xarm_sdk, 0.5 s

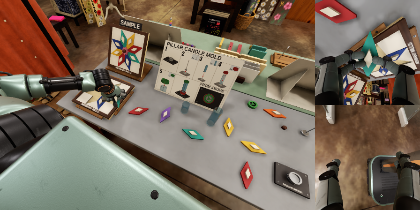R -110 -312 631, -60 16 -78, -2 98 22, 126, tips 0 -75 146, 12 74 147, -12 74 147. L 395 482 938, 28 22 -94, -78 62 -9, 14, tips 0 19 130, 12 -14 128, -12 -10 131. Base. Head 32 55. Camera 111 39 1553, 49 30 -82, 53 -85 0
right.set_servo_cartesian([-110.1, -312.3, 630.6, 164.6, -35.7, -169.6])
right.set_gripper_position(850)
right.move_thumb(0.0, -74.9, 145.6)
right.move_index(11.5, 73.7, 146.7)
right.move_middle(-11.5, 73.7, 146.7)
left.set_servo_cartesian([395.3, 481.7, 937.8, -174.8, 19.9, -126.7])
left.set_gripper_position(93)
left.move_thumb(0.0, 18.8, 130.3)
left.move_index(11.5, -14.1, 128.4)
left.move_middle(-11.5, -10.0, 131.2)
base.move(0.0, 0.0, 0.0)
head.move(31.9, 55.0)

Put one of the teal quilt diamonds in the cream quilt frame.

right.set_servo_cartesian([-109.8, -311.9, 630.7, 164.6, -35.7, -169.6])
right.move_index(11.5, 73.6, 146.8)
right.move_middle(-11.5, 73.6, 146.8)
left.set_servo_cartesian([400.6, 559.5, 899.6, -178.2, 8.0, -107.3])
left.set_gripper_position(0)
left.move_thumb(0.0, 13.9, 128.6)
left.move_index(11.5, -14.0, 128.5)
left.move_middle(-11.5, 1.3, 123.1)
base.move(0.0, -0.2, 0.0)
